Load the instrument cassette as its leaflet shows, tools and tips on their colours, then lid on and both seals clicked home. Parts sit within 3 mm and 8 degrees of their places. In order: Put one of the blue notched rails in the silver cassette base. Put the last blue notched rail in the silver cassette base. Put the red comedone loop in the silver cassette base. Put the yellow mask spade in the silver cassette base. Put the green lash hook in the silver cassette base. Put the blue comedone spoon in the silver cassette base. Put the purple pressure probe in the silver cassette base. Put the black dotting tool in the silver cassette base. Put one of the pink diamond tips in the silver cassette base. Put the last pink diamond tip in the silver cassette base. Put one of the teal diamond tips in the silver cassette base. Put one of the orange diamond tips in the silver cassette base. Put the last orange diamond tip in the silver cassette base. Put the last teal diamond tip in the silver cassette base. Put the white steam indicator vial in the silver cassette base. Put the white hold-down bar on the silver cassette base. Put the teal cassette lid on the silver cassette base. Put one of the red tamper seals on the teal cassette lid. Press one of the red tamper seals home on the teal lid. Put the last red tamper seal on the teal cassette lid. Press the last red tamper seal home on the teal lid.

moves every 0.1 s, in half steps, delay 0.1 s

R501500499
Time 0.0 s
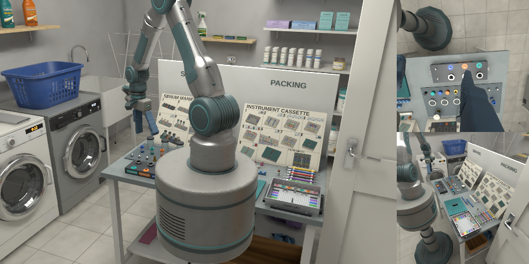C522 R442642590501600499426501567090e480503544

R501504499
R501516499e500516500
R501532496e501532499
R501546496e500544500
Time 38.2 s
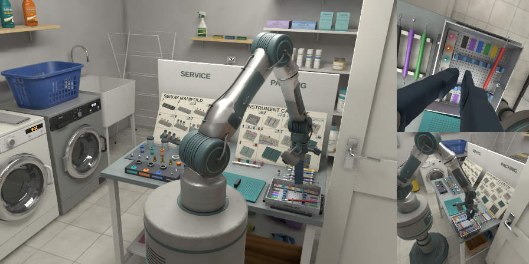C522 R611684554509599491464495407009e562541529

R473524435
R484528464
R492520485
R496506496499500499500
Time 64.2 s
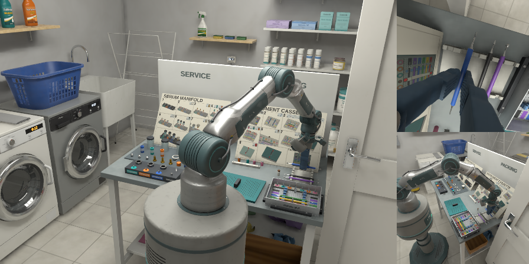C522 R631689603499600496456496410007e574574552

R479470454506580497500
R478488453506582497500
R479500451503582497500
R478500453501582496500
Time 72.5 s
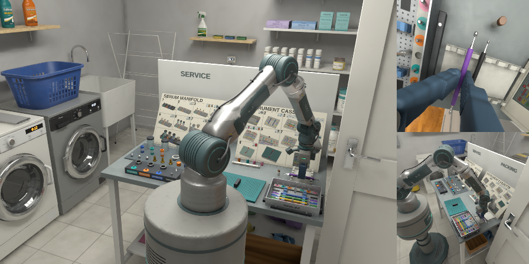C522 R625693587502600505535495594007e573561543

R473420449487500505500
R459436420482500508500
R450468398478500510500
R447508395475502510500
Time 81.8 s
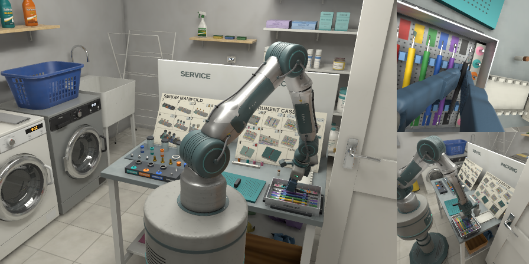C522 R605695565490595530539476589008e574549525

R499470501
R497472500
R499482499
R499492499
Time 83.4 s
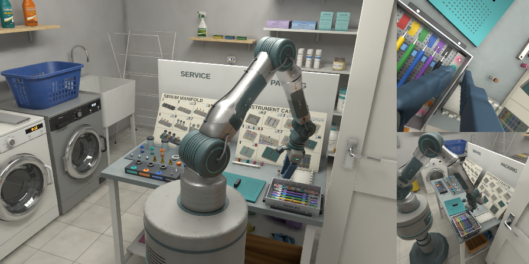C522 R600685580484597517496482598019e565547534

R465510601495416487500
R467510602498416487500
R468508604499414486500
R468510604502416486500
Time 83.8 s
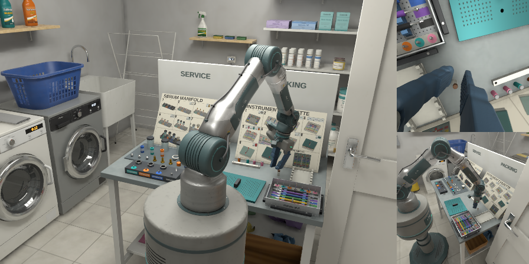C522 R594687602487599502437490577019e559555550

R470512599505418486500
R472514593506424487500
R478518572507442490500
R485522546505464494500
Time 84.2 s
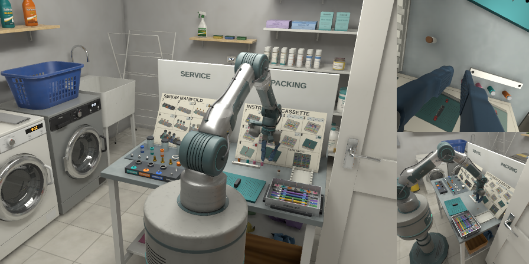C522 R588690624497600498404498527019e552564563

R493514520504482498500
hold
R500500497
hold
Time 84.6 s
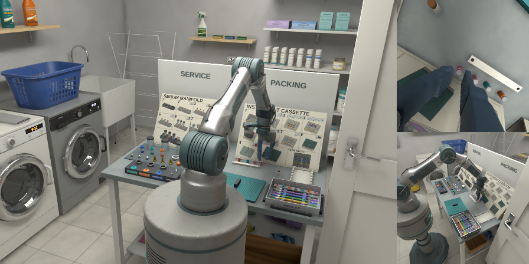C522 R586693631500600500400500509019e550567566

hold
hold
hold
R503498497
hold
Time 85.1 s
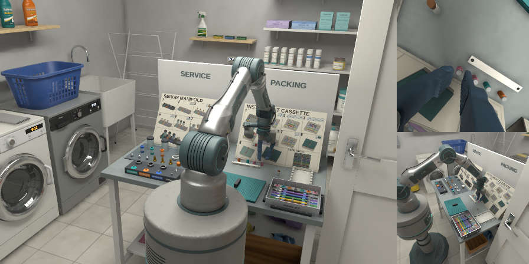C522 R586693630500600500400500510019e550567566

hold
hold
R497518494
R497532492500502497500
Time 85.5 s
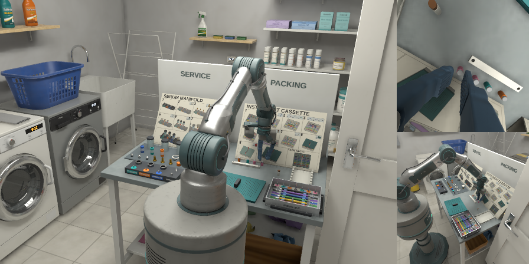C522 R586693630500600500400500510019e550567566

R498534493
R500524497500500500500
R501516499
hold
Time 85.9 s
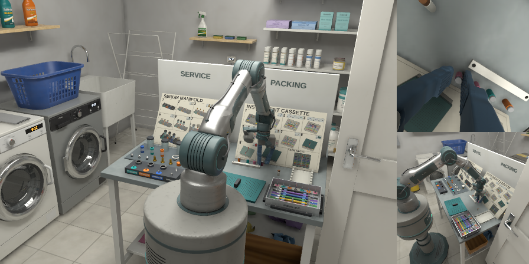C522 R586699630500600500401500510019e551571568

hold
hold
R500500497500500500492
hold
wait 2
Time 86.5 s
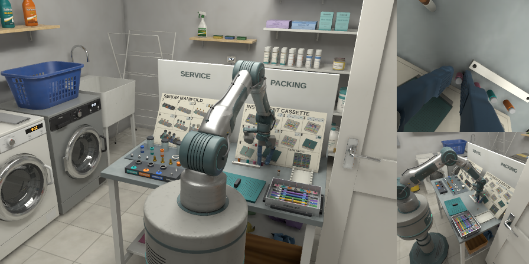C522 R586700630500600500401500510019e551571568

hold
hold
R499496499
R499488499
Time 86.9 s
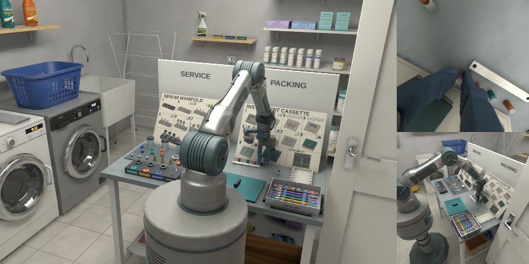C522 R586700630500600500401500510012e551571568

R501472490501496499500
R502452477500488497500
R507446450500468494500
R513456414502444491500
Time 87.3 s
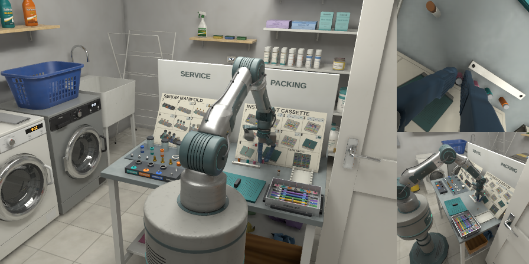C522 R586694628501600500400501506013e550566565

R517474389502428489500
R515488382502424489500
R515496382504422490500
R517498380505420488500
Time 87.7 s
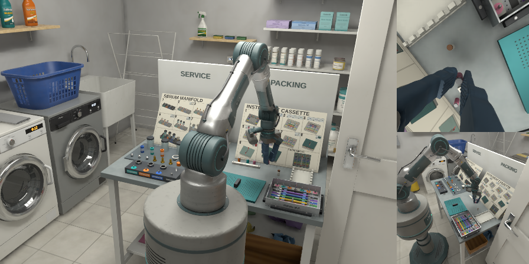C522 R589687607507600504409509459013e550550553

R516500390505428491500
R512504409504440493500
R510506423504450496500
R507508436504458496500
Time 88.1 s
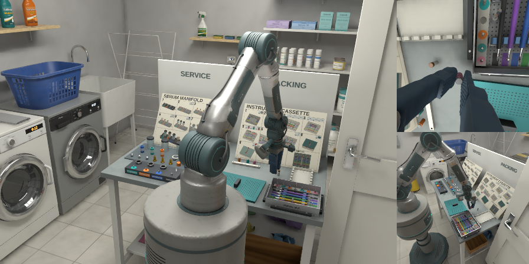C522 R592687585509599514442517420013e554542539

R506514449503466497500
R503516467500478497500
R501510484
hold
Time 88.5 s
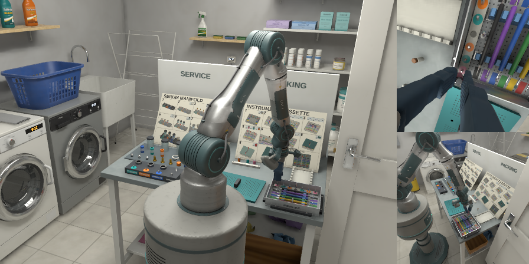C522 R593689574507598519464520409013e558541534

hold
hold
hold
hold
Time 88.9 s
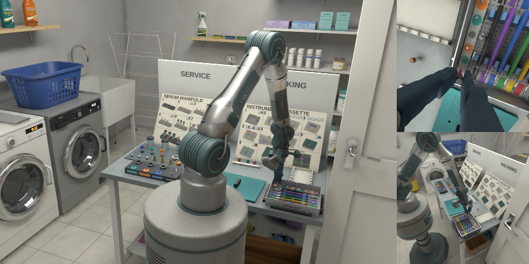C522 R593690574507598518464520409013e558541534

R497502500
R496502502501498501500
hold
R499500499500500500500
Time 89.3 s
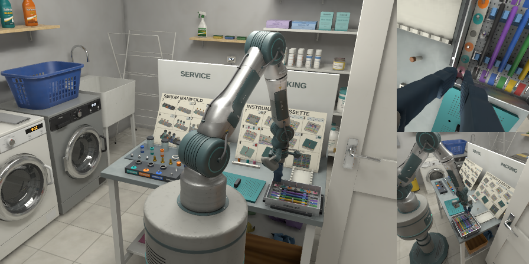C522 R593690574506598519465520408013e558541534

hold
R499502499
R501512499497500500500
R504522501494500500500
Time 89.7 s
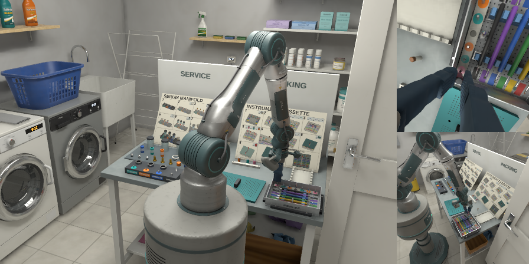C522 R593690574506598518465519408013e558541534

R503522503
R500516500499500499500
hold
hold
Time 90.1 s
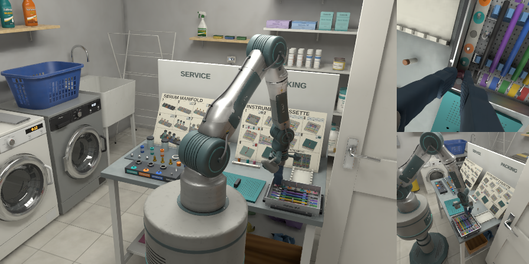C522 R594694574506599516465517408012e560544537

R499502499
hold
R499502499500500500503
R499500499
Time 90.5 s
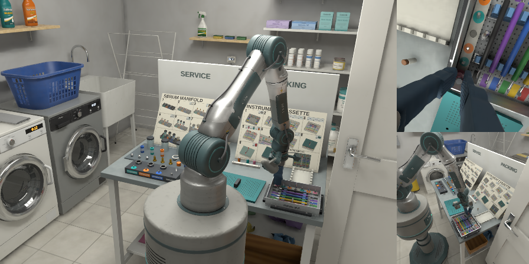C522 R594694574507599516465517408012e560544537

R499498499
R500484497
R497470500500502500500
R488460525499514501500
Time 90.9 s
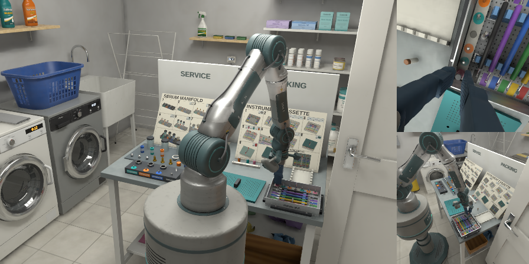C522 R594692574507599516465517408016e559543536

R479458556494530503500
R470472589493544505500
R466486609493556505500
R462498617493562507500
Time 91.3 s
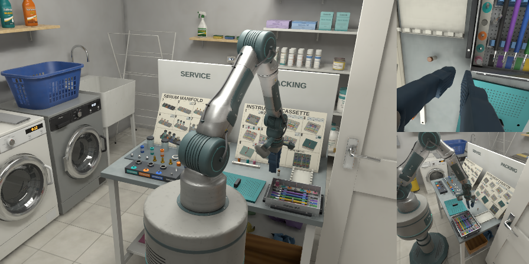C522 R590685588508599510443513419016e552541539

R461500618495562509500
R461502618496562510500
R461504618498562511500
R463514612499558510500
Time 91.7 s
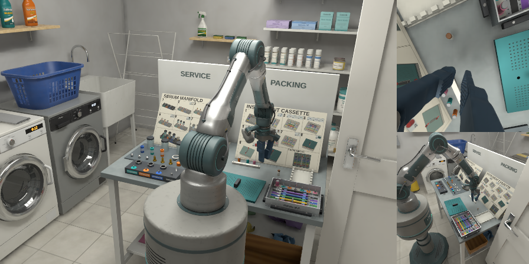C522 R582685614505600501412505452016e546550554

R467524599500552508500
R476536568500536506500
R489538533503518503500
R498526509
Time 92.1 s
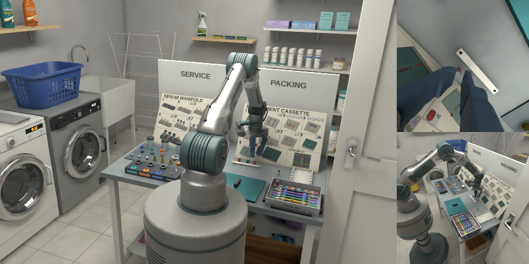C522 R576691632500600499402500483016e544563566

hold
hold
hold
hold
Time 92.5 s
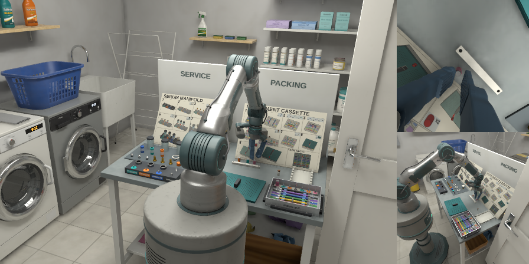C522 R576693633500600500401500484016e545566568

hold
hold
R503500497
hold
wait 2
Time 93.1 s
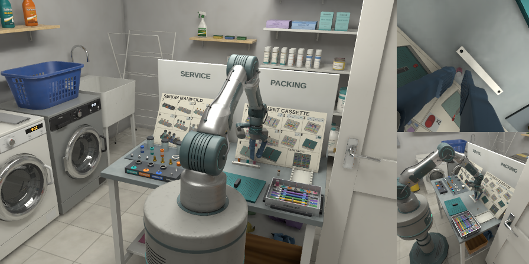C522 R576693633500600500401500484016e545566568

R499516499500500500503
R499532499
R500536497
R501526499500500500500
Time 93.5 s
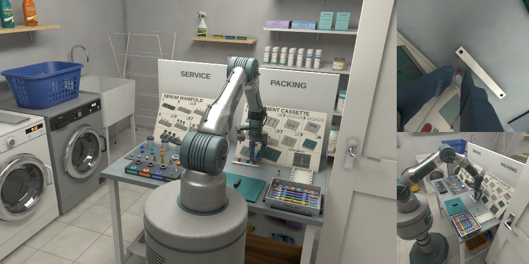C522 R576697633500600500401500484019e546568569

R501514499
hold
hold
hold
hold
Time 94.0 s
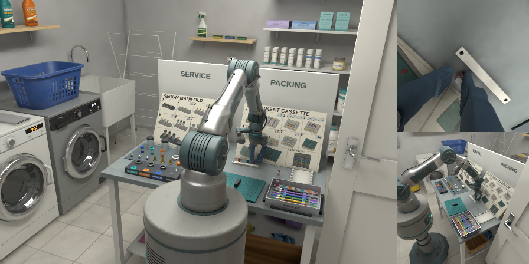C522 R577700633500600500401500484019e546570570

hold
R500500497500500500492
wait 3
R500496497
R500488497
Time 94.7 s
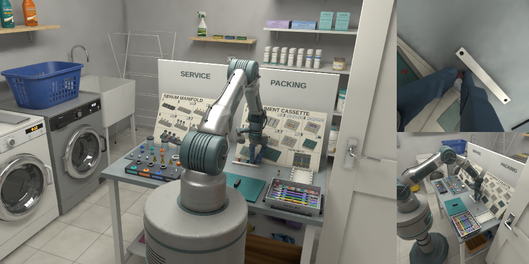C522 R577700633500600500401500484013e546570570

R506474487500496500500
R520462469501488499500
R543460444501478496500
R562472416501468493500
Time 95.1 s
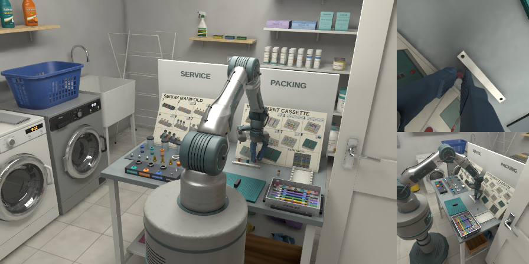C522 R579695630500600500402500480013e547566567

R574484400502462491500
R577492394504458493500
R578494396504458493500
R578494396502458491500
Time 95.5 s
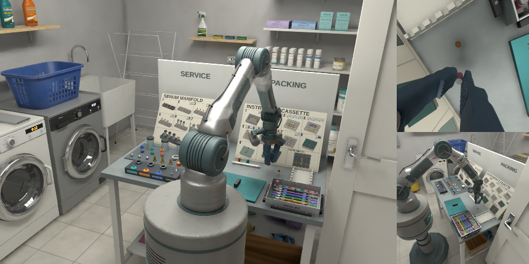C522 R593690611505600503411506454013e553556555

R577494397502458491500
R577494397504458493500
R577494397504460493500
R575494396504460493500
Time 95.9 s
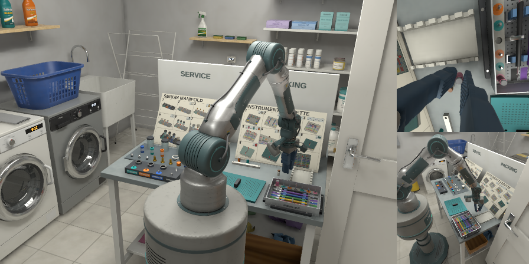C522 R610689589508599509430512430013e562550542

R576496399505458494500
R573500401504460496500
R561506418504466496500
R541512443503476497500
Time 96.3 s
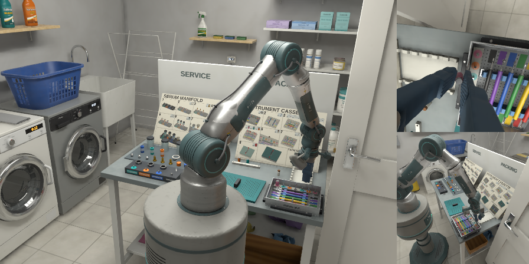C522 R626688567507598516454518413013e572548527

R521514468500486497500
hold
hold
hold
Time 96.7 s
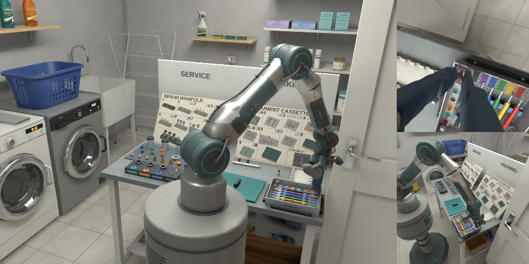C522 R632690559506598518465519408013e577550522

hold
hold
R497502500
hold
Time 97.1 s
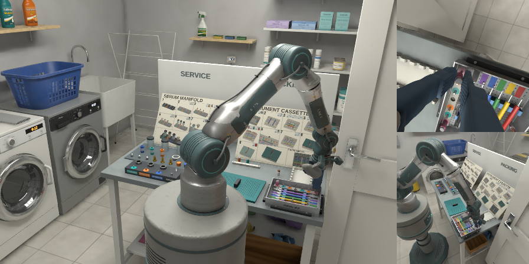C522 R631690559507598518465519408013e576550523

hold
R496500499
hold
R499502499
R500510500
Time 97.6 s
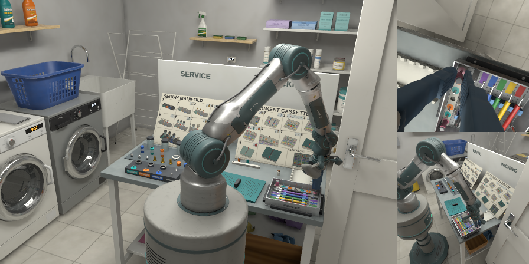C522 R631690559507598518465519408013e576550523

R500520500
R497520500499500501500
R497516500
hold
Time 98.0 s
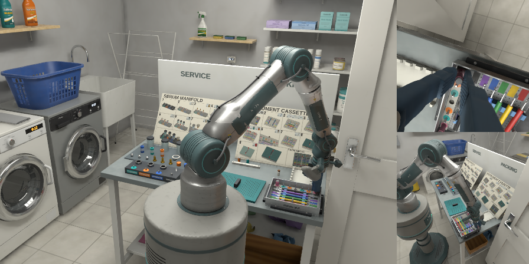C522 R631694560506598518465519408013e578552524

R499502499
hold
hold
R499500499500500500503
hold
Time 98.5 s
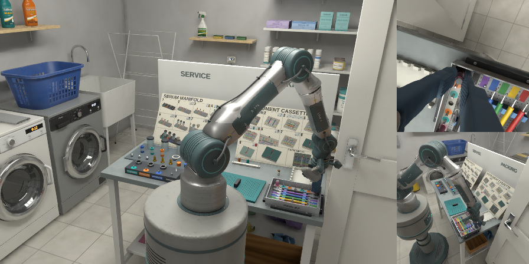C522 R631694560506598517465518408013e578553524

R499492499
R499478499
R486470512500506500500
R468472536499518501500
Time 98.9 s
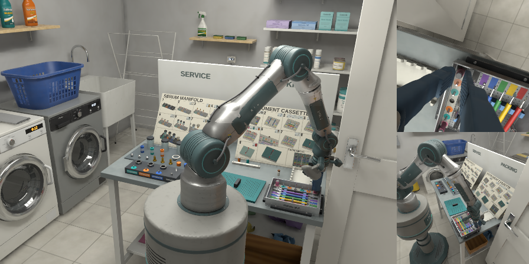C522 R631691560506598517464518408016e577551523

R445482561496528502500
R432492578496538502500
R425500589496544504500
R422502592496546504500
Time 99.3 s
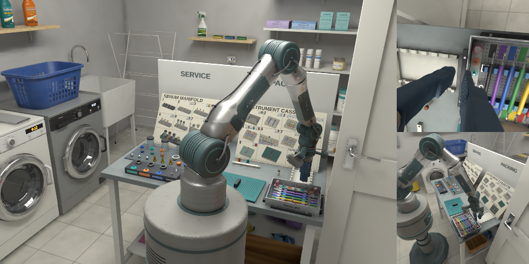C522 R620688573509599513444515419016e569548530

R421502590496544504500
R421502590497544506500
R422504589498546509500
R422504589499546507500
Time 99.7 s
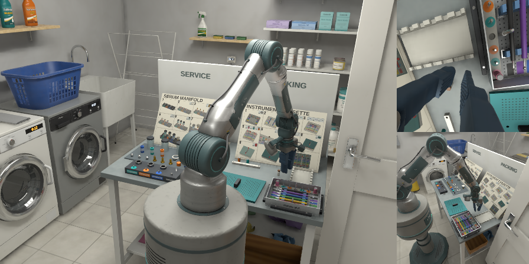C522 R603688593509599506420511441016e559549544

R421504590499546507500
R421504590499544507500
R424502590499544507500
R422502589500544508500
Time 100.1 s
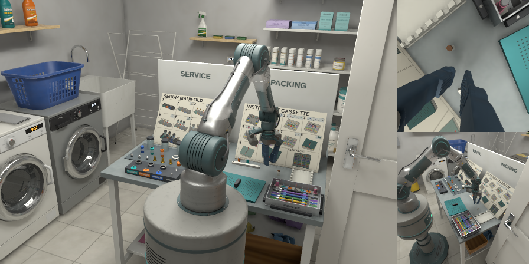C522 R587689613506600501405506470016e551554555

R424504587500544508500
R426508584500542508500
R440512570502534507500
R461518546502524504500
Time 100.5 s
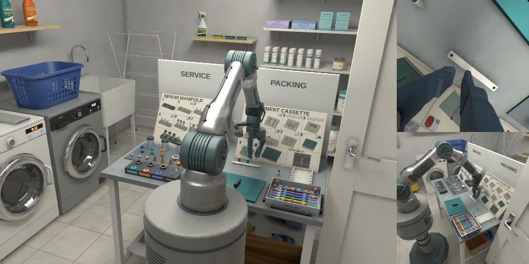C522 R572690632501600499400501502016e543561566

R480516522501512501500
R492508506501504501500
hold
hold
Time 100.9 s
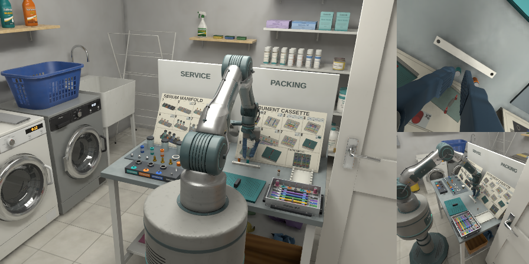C522 R568693637500600499401500510016e540566570

R500500497
hold
hold
R501500496
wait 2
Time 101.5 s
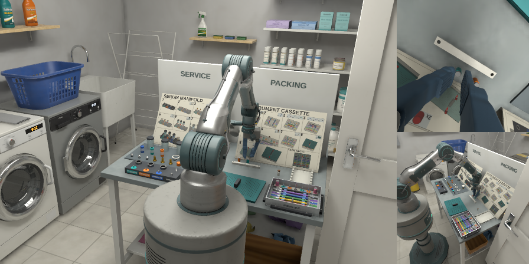C522 R568693636500600500400500510016e541566570

hold
R501516499501500499503
R503530500
R503534500
R503526500
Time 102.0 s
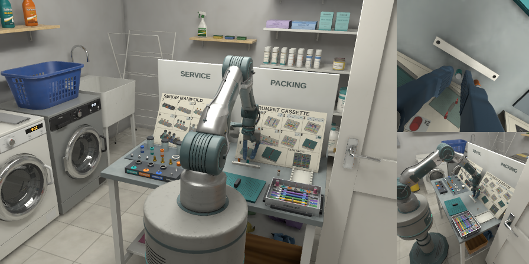C522 R568696636500600500400500510019e541568571

R501514496
hold
hold
hold
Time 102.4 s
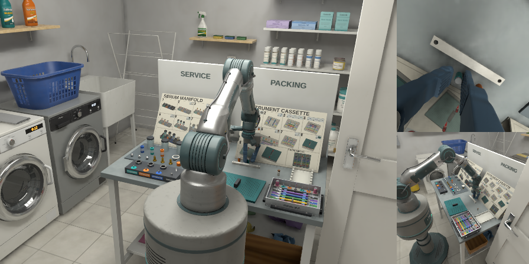C522 R569700636500600500400500510019e542570572

R499500499500500500492
hold
hold
hold
hold
